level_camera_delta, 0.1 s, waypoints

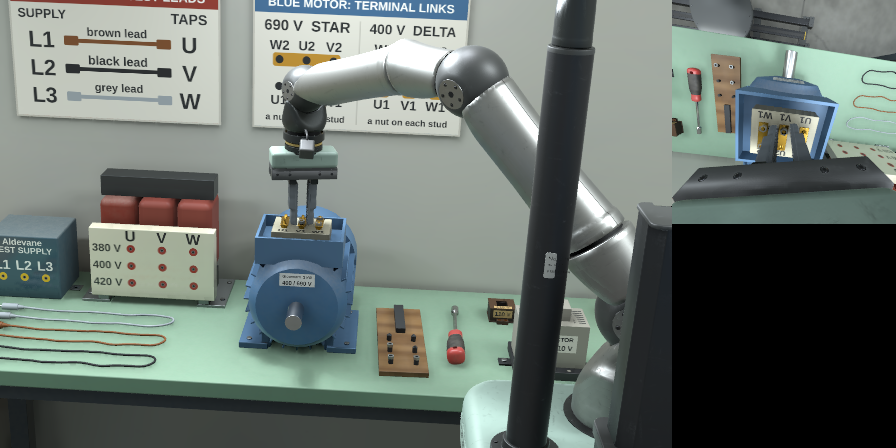R -39 557 1598, 0 100 0, -98 0 -17, 17. Camera 800, 1 34 94, 100 -4 0

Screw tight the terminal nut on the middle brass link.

R500500501500416500500
